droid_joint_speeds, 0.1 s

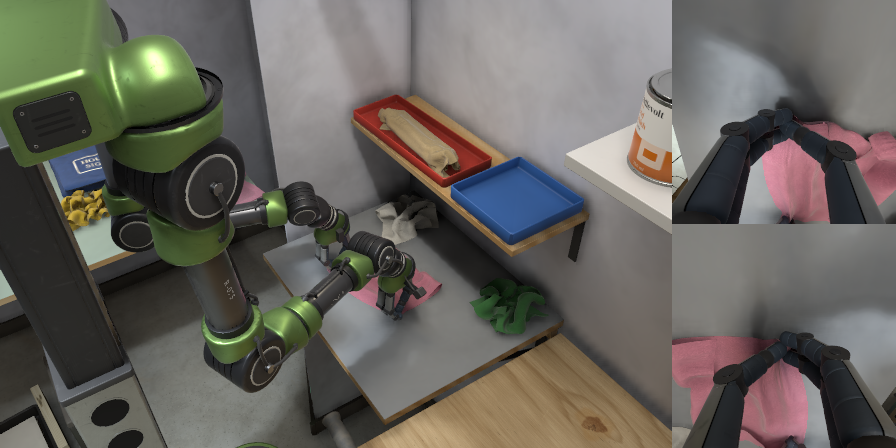R joints -21 -1 91 -7 -50 -168, 496 -72 917, 0 0 -100, -98 -21 0, 0, tips 0 -5 145, 12 4 147, -12 4 146. L joints -16 -9 98 -16 -51 -155, 458 138 915, 1 0 -100, 100 6 1, 0, tips 0 4 142, 12 0 144, -12 0 144. Torso joints 816. Base. Camera -50 -884 1997, 35 68 -64, 86 -50 -7

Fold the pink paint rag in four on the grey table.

[0.00, 0.00, 0.00, 0.00, 0.00, 0.00, 1.00, 0.000, 0.000, 0.000, 0.000, 0.000, 0.000, 0.000, 0.000, 0.000, 0.00, 0.00, -0.02, 0.00, 0.01, 0.01, 1.00, 0.000, 0.000, 0.000, 0.000, 0.000, 0.000, 0.000, 0.000, 0.000, -0.001, 0.000, 0.000, 0.00]
